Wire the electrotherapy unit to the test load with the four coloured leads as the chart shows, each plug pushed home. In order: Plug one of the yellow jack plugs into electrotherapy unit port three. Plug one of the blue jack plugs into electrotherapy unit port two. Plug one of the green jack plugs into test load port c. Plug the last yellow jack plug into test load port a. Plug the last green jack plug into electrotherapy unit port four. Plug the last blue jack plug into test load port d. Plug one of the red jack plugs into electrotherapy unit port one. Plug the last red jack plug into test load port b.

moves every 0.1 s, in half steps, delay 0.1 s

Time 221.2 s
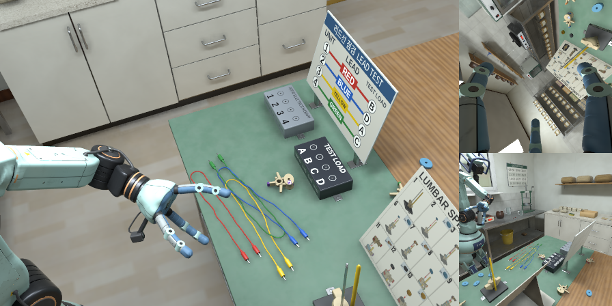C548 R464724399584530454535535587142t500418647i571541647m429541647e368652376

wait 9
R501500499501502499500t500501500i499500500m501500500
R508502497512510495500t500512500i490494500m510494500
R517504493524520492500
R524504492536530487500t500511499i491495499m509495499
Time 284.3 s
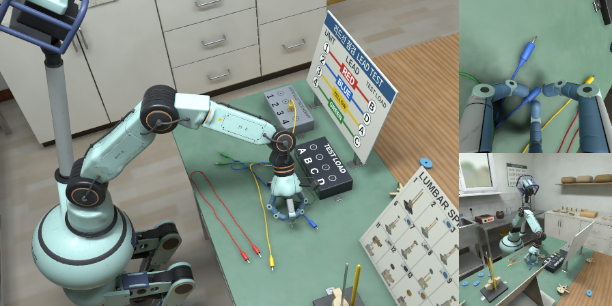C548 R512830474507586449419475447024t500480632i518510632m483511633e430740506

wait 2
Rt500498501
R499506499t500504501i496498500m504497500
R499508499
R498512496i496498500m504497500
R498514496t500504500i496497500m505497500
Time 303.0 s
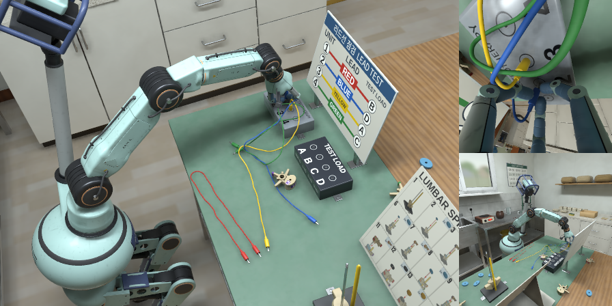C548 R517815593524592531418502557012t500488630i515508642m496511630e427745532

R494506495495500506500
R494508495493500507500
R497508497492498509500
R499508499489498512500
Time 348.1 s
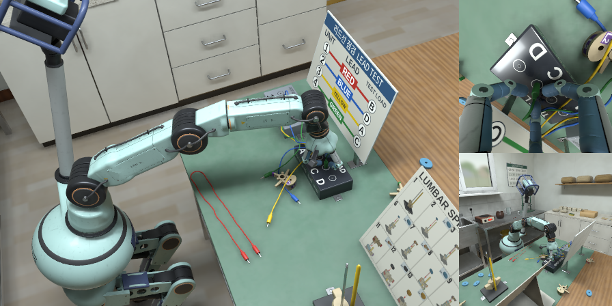C548 R543813515518598505438507578025t500479632i518510632m483510632e446763506

R466418496499478504500
R450432496500458506500
R444456493502442504500
R443470492501442501500
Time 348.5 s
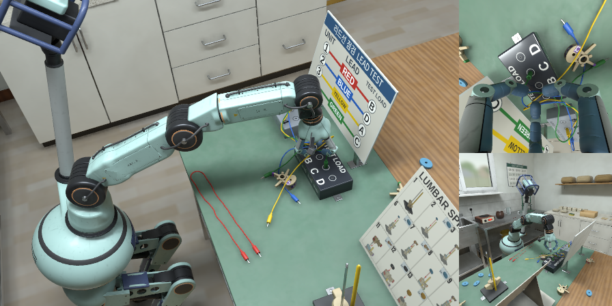C548 R535798514514599508421506561025t500480632i518510632m482510632e443758505

R447476493501450499500
R456480495501458499500
R466484496501466499500
R477490496500476500500
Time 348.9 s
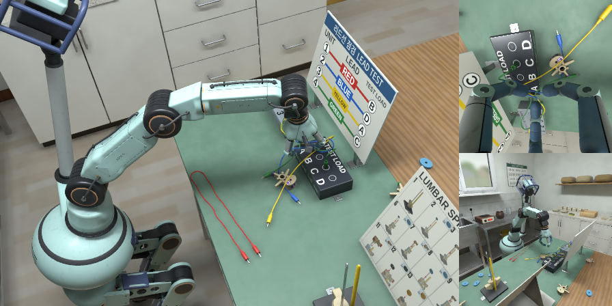C548 R524793513511598514405507530025t500480632i518510632m482510632e432742504

R486492498500486500500
R493496499500492500500
hold
hold
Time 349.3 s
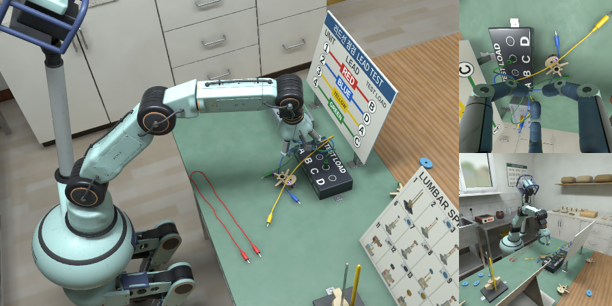C548 R522791512510598515402507520025t500480632i518510632m482510632e429739503

hold
hold
R489512485490500508500
R479524470479498514500
R474534460474498520500
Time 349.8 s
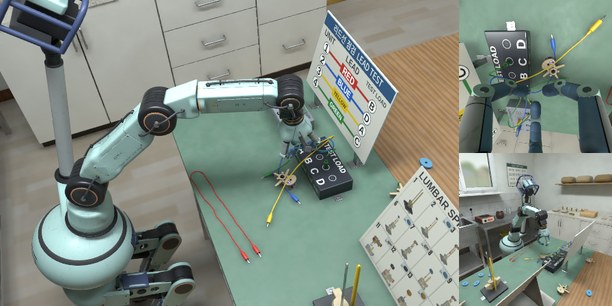C548 R520793510507599510402505520025t500480632i518510632m482510632e429739504

R471538455471496523500
R471538455470496524500
R471538455467496524500
R472536456469496523500
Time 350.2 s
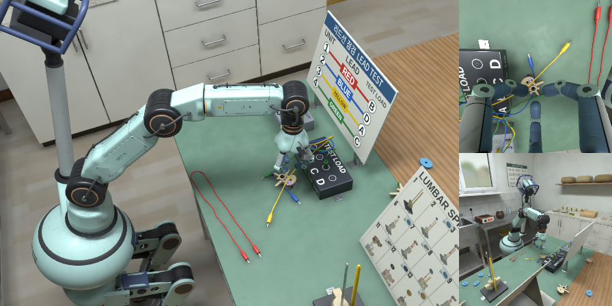C548 R513801499491599489402493517025t500480632i518510632m482510632e432742505

R474534458471498523500
R475532462474498523500
R480526469478498518500
R485520475481498515500
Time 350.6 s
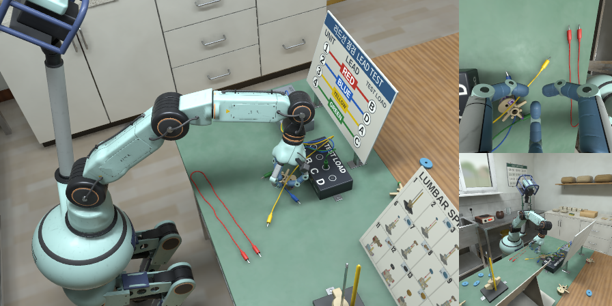C548 R507808490476592469404480518025t500480632i518510632m482510632e436747506

R488516481485498511500
R491512486489498509500
R495508490495500506500
R497506495497500503500
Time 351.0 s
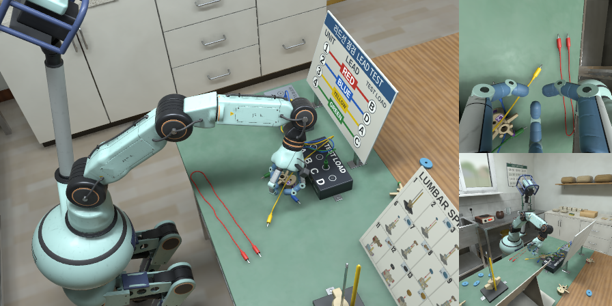C548 R505811485469586460405475519025t500480632i518510632m482510632e438750507

R499502499
hold
hold
hold
R488514486500498500500
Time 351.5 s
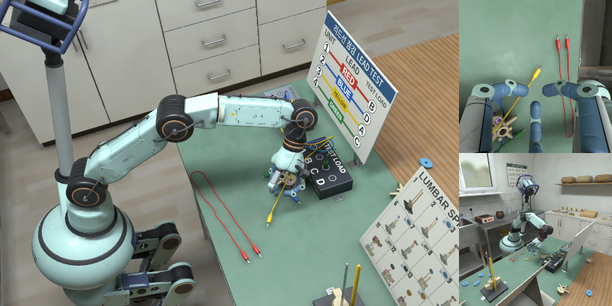C548 R505812485469586459405474519025t500480632i518510632m482510632e438750507

R476528473
R470534465500496500500
R468540463500494500500
R470542468
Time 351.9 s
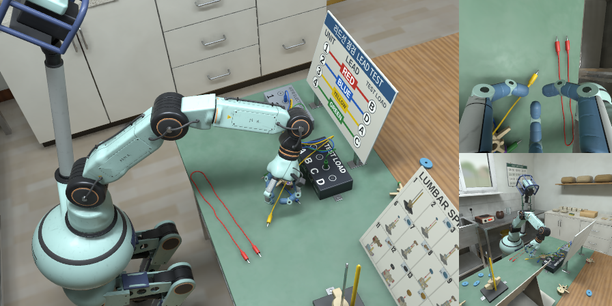C548 R500817480469586459405474517025t500480632i518510632m482510632e435746505

R474540472500496500500
R482534478
R486532485500498500500
R492526490
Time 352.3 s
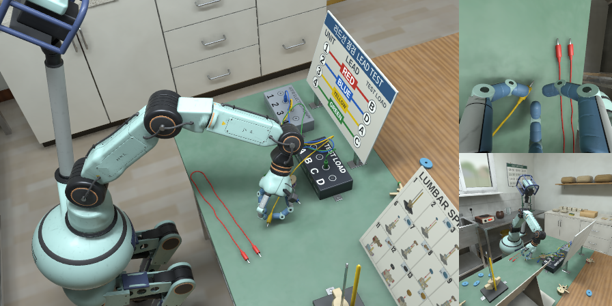C548 R495825474470586458405474515025t500480632i518510632m482510632e432742503

R496522496
R492512503
R485504511
R484498512
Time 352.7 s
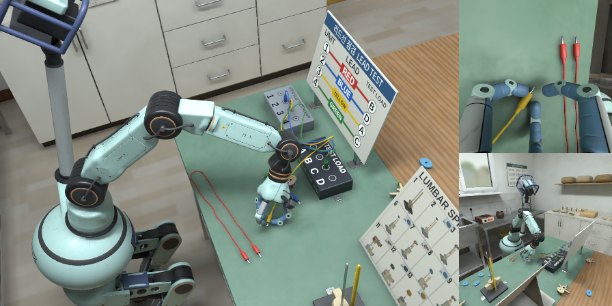C548 R493830473470586458405474514025t500480632i518510632m482510632e432742503

R484500512
R498500511
R509500511
R516500515
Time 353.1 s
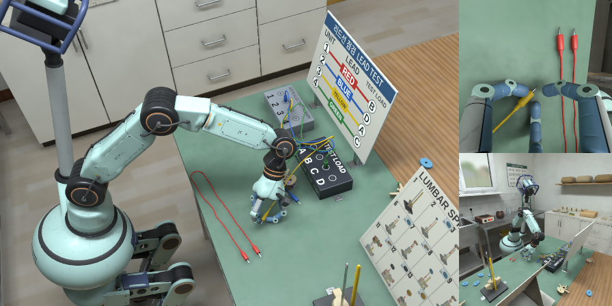C548 R491830475471586458404474514025t500480632i518510632m482510632e430740504

R518500519
R512504514
R504506504
hold
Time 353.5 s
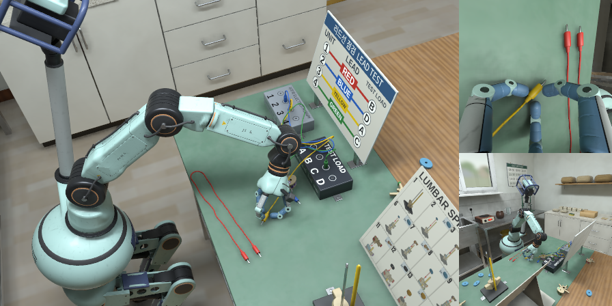C548 R494830479470586458405474514025t500480632i518510632m482510632e433743506

hold
hold
R495506493500494500500t500505500i496498500m504497500
R491508489500490500500
R491510489i496498500
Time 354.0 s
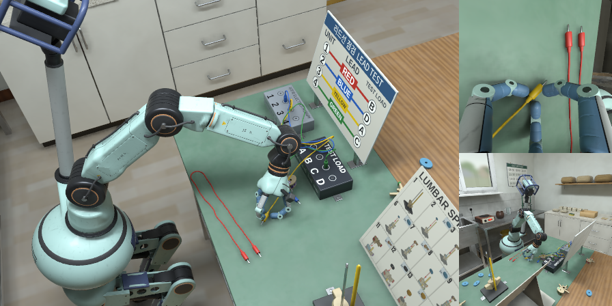C548 R494831478472586457404475513023t500481632i517510633m483510632e432742506

R494510492t500503501i496497500m503498501
R497510495499498501500t500503501i498499500m503498501
Rt500498501i501500500m503497501
R498502496t500502498i496497497m503497497
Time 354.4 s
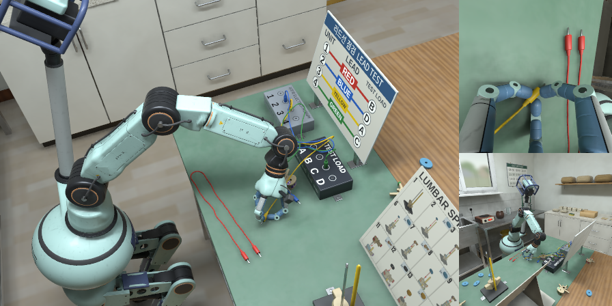C548 R493831477473586456404475509013t500486633i514508632m488508633e431741505

R498494496i495497497
R498482496t500504498m503497497
R499474499i496498499
R500472500t500504498m504496497
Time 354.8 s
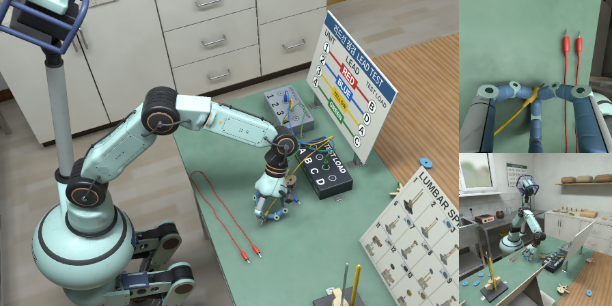C548 R493829476473586456404474509010t500486632i510506630m489507632e430740505

R500474500t500505498m506495496
R500484500t500506497i497498499m507494495
R500494500m507494494
Rt500507495i497498498m508493493
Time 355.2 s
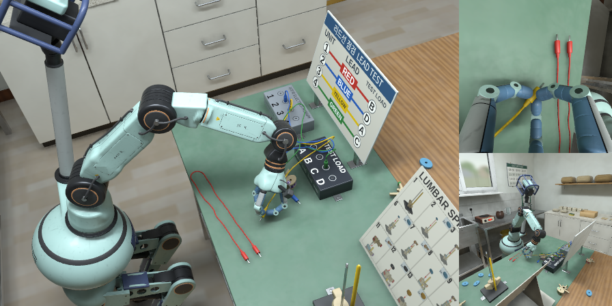C548 R492824476473586456404475509008t500487632i509505630m489508632e429739505

hold
Ri507504506m509492492
Ri501501505
Rt500507495i496498502
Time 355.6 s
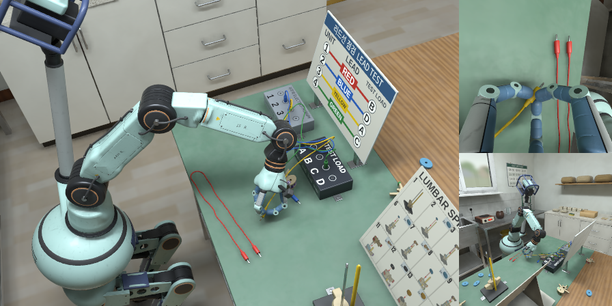C548 R492824476473586456404474509009t500487632i509505630m490508632e429739505

Ri492497501
Ri492497501
Ri492497501
Ri492496501
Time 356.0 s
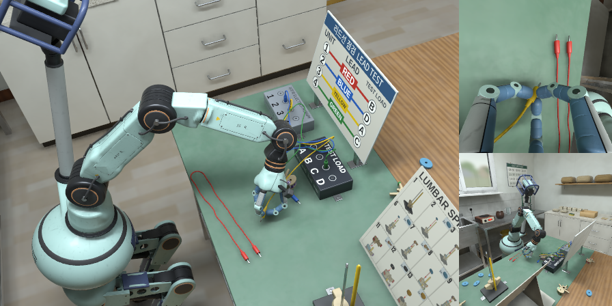C548 R492824476473586456404474509008t500487632i508505635m489508633e429739505

hold
hold
hold
hold
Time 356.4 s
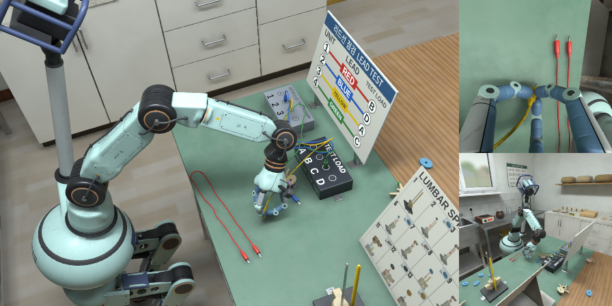C548 R492824476473586456404474509007t500486633i506504639m489508633e429739505

hold
hold
hold
hold
hold
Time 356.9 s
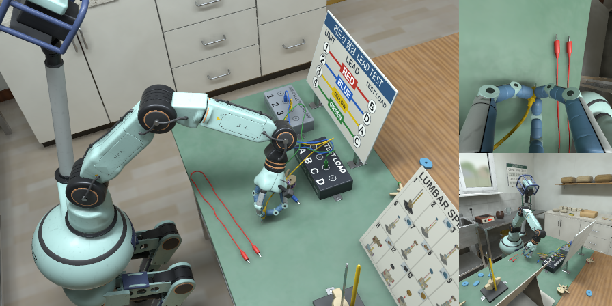C548 R492824476473586456404474509006t500486632i506504639m489508633e429739505

hold
hold
hold
hold
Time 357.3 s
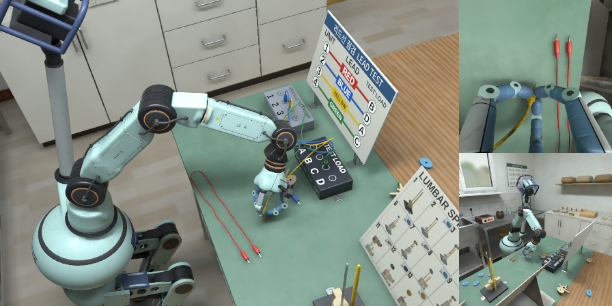C548 R492824476473586456404474509006t500486632i505503639m489508633e429739505

R490474520504506498500
R480448541507510495500
R470430554510512492500
R468422563511516491500
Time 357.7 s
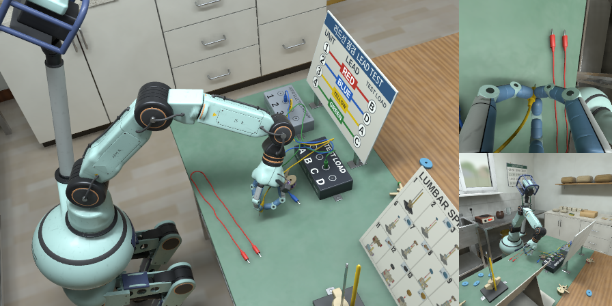C548 R489817482473588460404476513006t500486632i505503639m490509633e422733507

R470422572514516491500
R474428579516516491500
R485438586518514489500
R494444594519514488500
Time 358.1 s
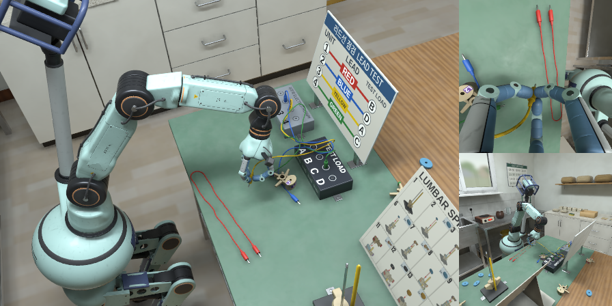C548 R484802496476592471404481521006t500486633i505503639m490509633e414727509

R508452596521516486500
R526458593522516485500
R556462572520516478500
R582468547518518474500
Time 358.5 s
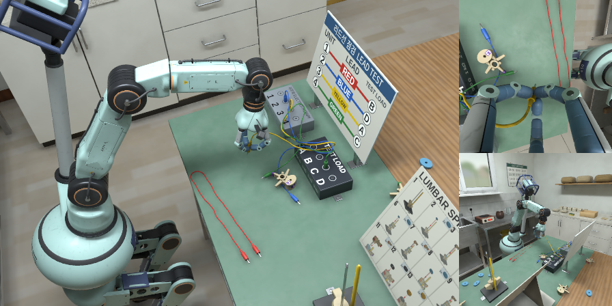C548 R485791517484598486405488529006t500486633i505503639m490509633e410725511

R599478519517518472500
R608488503513516471500
R611498503513514471500
R610506513514514472500
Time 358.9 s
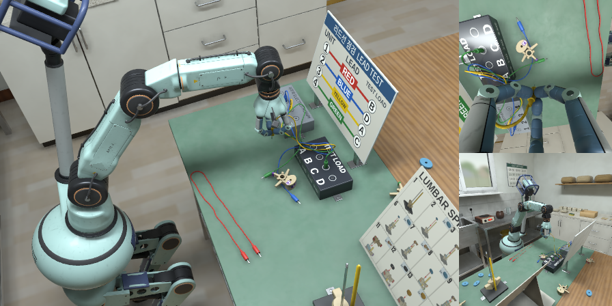C548 R505786523502600499409502540006t500486633i505503639m490509633e419731511

R601516529516512474500
R589526542517512475500
R570534544516510479500
R552540538513506485500
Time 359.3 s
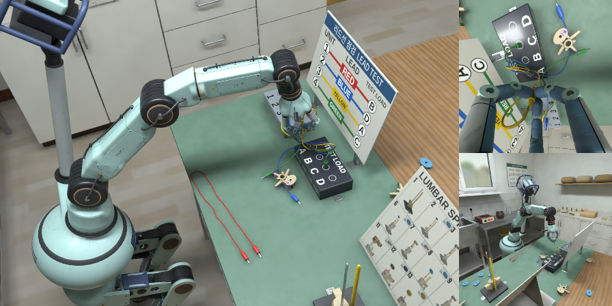C548 R527789530520598509414513550006t500486633i505503639m490509633e430741512

R532546524
R515548511504502496500
R506536503
R500524500501500499500
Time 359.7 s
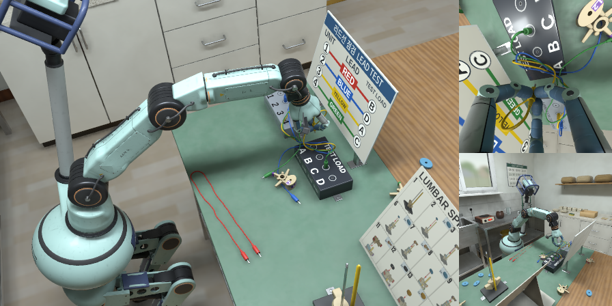C548 R535798536527595514417515553006t500486633i505503639m490509633e432744513

hold
R500504500
hold
hold
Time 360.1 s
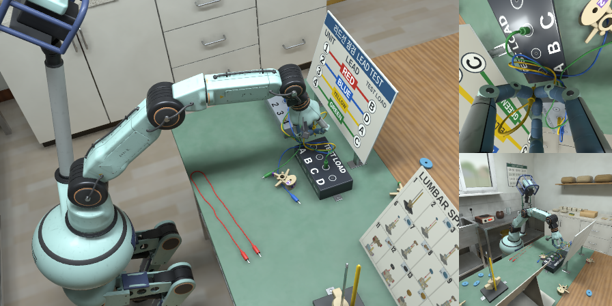C548 R535801536527595515417515554006t500486633i505503639m490509633e432743513

hold
R500512500500500503500
R500526500499500507500
R500534500496500510500
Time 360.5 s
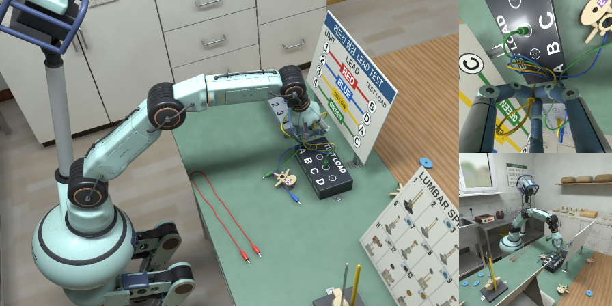C548 R534803536526596515417514554006t500486633i505503639m490509633e432744513

R500538500496500510500
R500536500496500510500
R500534500498500509500
R501528501499500504500
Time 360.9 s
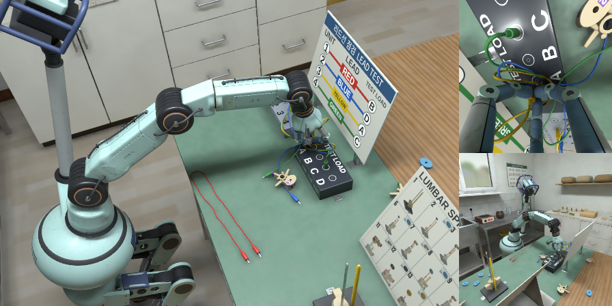C548 R534811536518598512416509553006t500486633i505503639m490509633e437750514

R500522500
R500518500
R500516500
R501514501
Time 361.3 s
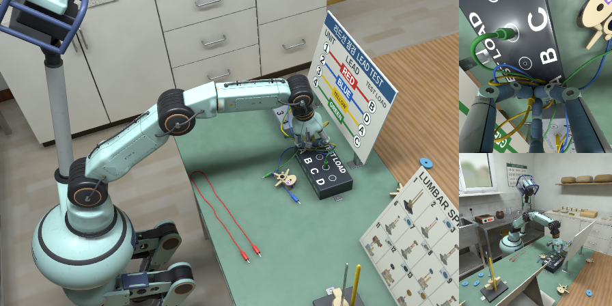C548 R534815536517598512416509553006t500486632i506503639m490509632e438751514

R501510501i510506504
Ri513507505
Ri514508506
Ri509505504m505490494
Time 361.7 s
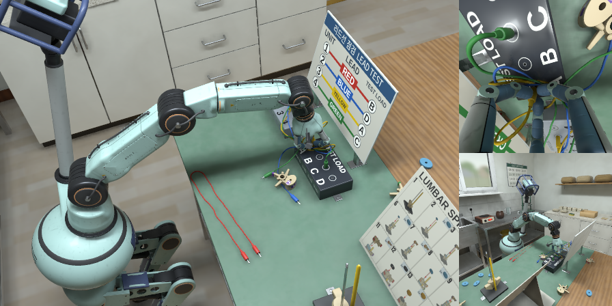C548 R534815536518598512416509553010t500487632i511506640m492510631e438751514

Ri503502502
Rt500499501i500500495m497498501
Rt500496501i503503490m492500502
Rt500495501i505503489m491501503
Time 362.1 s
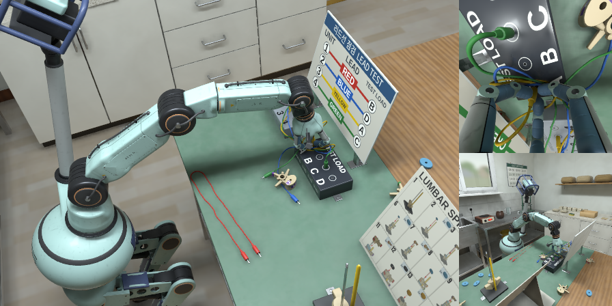C548 R534815536517598512416509553011t500486632i511506638m492510631e438751514

Rt500496501i505504492m491500503
Ri503502498m496499501
R501498501497500503500t500501500i500500503m500499500
R503496503496500507500t500503499i502501503m504498498
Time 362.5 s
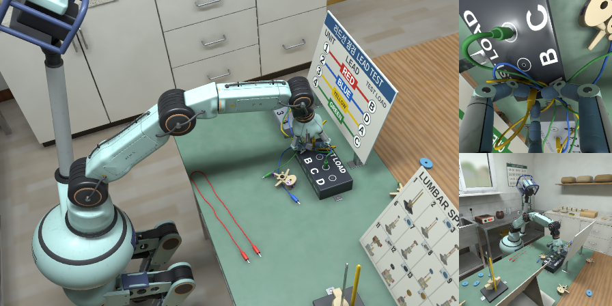C548 R534816536516598511416508553021t500482633i516510630m483509633e439753514

R506496503495500509500t500506497i497498500m508496495
R506494503495500509500t500507496i495497497m509495494
Rt500505498i496497498m506497497
Rt500500501i502501501m499501501
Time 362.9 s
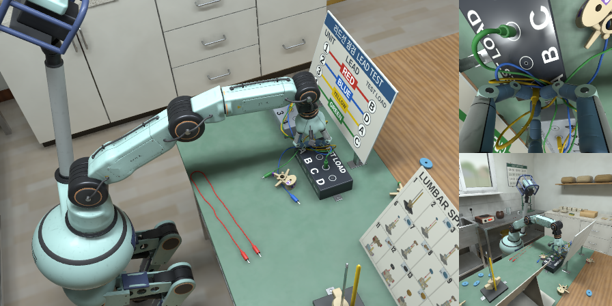C548 R535815536511599508415505553011t500487631i513508630m490506629e443760515

Rm498501502
Ri503502502
Rm499500501
Ri501501501m499500501
hold
Rt500503499i497498499m502499499
Rt500505497i493496496m506496496
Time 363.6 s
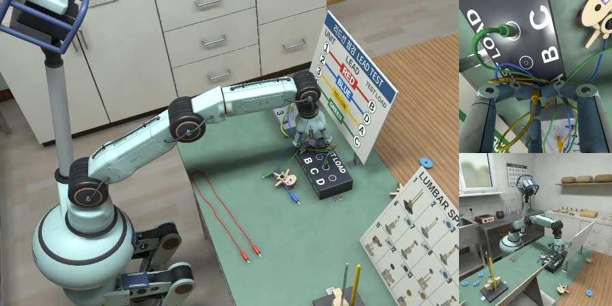C548 R535815536511599508415505553015t500486632i516509632m488507632e443761516

Rt500508495i491494494m509495493
Rt500507496i492495495m509495494
R500502500t500508495i492495495m510495493
R500506500t500510494i490494493m511493491
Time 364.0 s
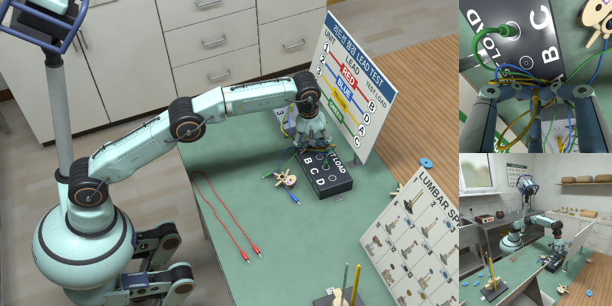C548 R535815536511599508415505553008t500488631i512507629m491505630e443761516

R499512501t500512493i488493492m513492490
R499518501t500513492i486492490m515491488
R500522500t500515490i484491488m517490486
R500526500t500515489i483490487m518490484
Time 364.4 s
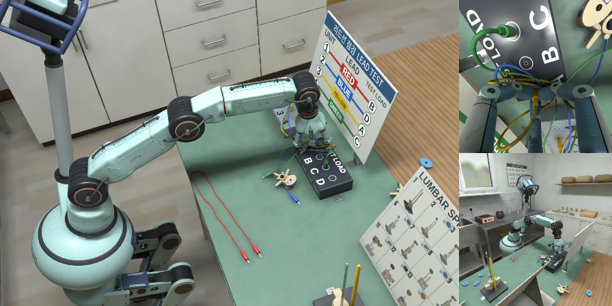C548 R535815536512599508415506553008t500489631i512507629m491505630e443760515

R501528501
R501530501
hold
hold
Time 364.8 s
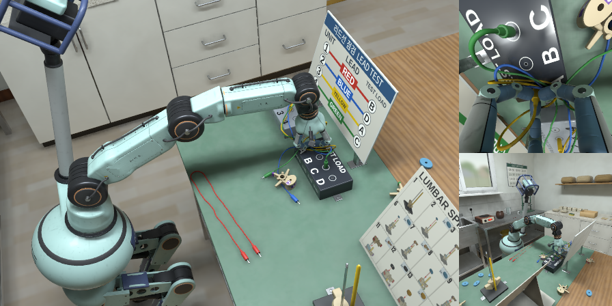C548 R535816536512599508415506553008t500489631i511507628m491505629e443760515

hold
R499530501
R499532501
R500534503
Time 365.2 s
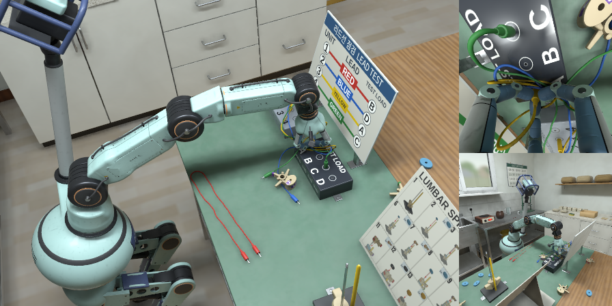C548 R535816536512599508415506553008t500488630i511507628m491505629e443759515

R501536501
hold
R499528501
R499526501
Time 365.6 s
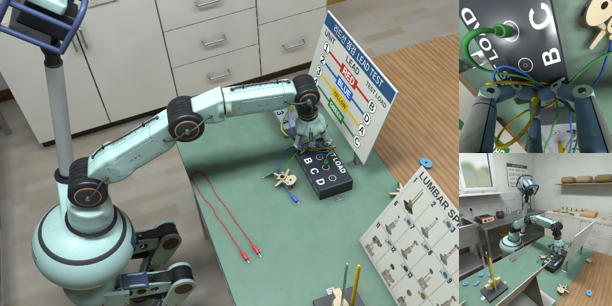C548 R535817536512599508415506553008t500488630i511507628m491505629e443760516

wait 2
R499522501t500513492i486492491m516492488
R499520501t500501498i497498498m504499497
Rt500487501i510506503m489507502
R499518501t500482503i515509504m483511503
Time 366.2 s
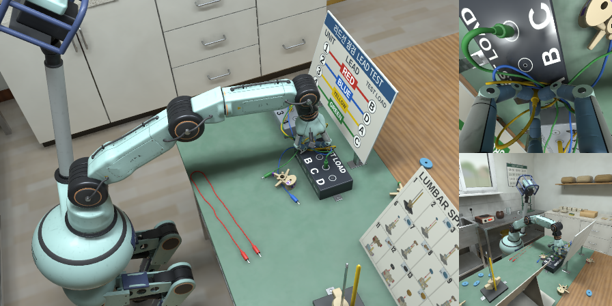C548 R535817536512599508415506553008t500488630i511506628m491504629e443760516

R500510500t500480504i518511505m481512504
R499500499t500484503i518512506m489507502
R500498500t500490502i516511506m496502501
R500492500t500494500i514509505
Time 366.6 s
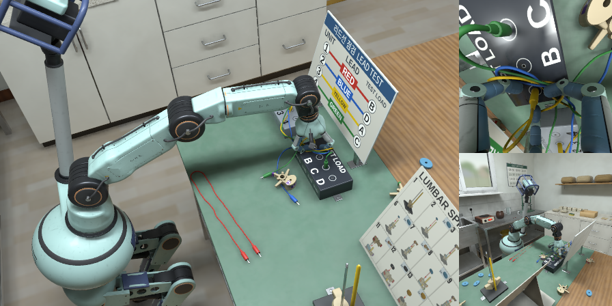C548 R535818537511599508415505553042t500468633i522512629m474515632e443760516

R503472500t500502500i500500502m503498499
R506446500t500510498i490494497m508495496
R493428493499502501500t500514496i481489492m513493493
R476426484497502506500i486492494m510494495
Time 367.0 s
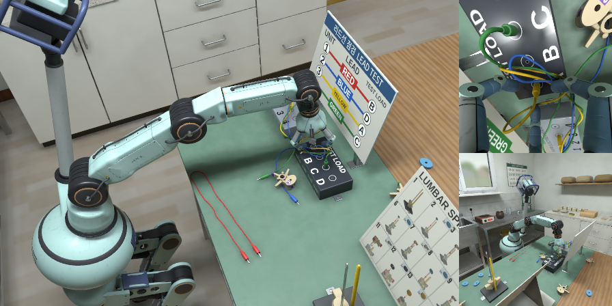C548 R535810536511599508415505553040t500469633i524514631m478513630e445763515

R461458465498502509500t500498501i505503503m494504504
R450502447495504512500t500494502
R446520438494504513500m490506505
R451526432493504510500
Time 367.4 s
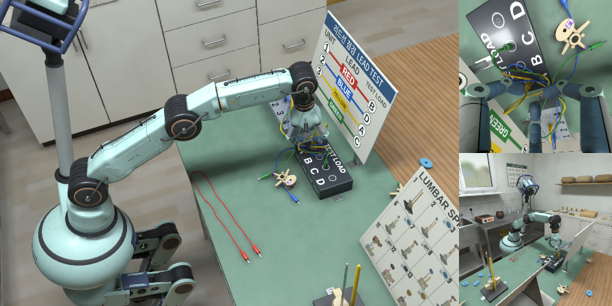C548 R528803529505600505416502555036t500472632i521512631m478513631e440754513

R457530434495504506500
R462530447496504504500
R469532459496502504500
R477532466
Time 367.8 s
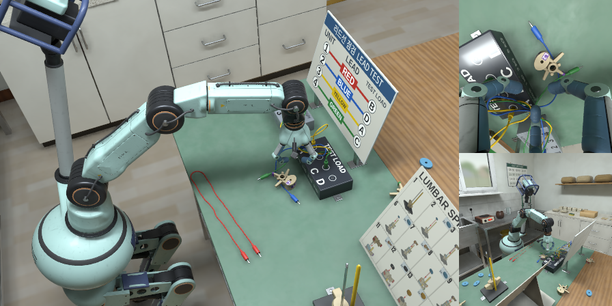C548 R518810516500600502418499557045t500469632i526515633m474515633e432742508

R483526477499502501500
R489518485499502501500
R494512492
hold
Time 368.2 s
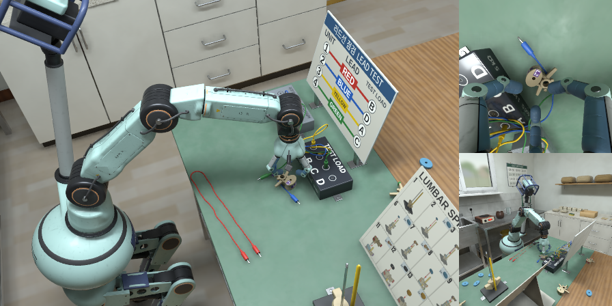C548 R514816510499600500419499558045t500469632i526515633m474515633e429740507

R499500499
hold
hold
hold
R503516500
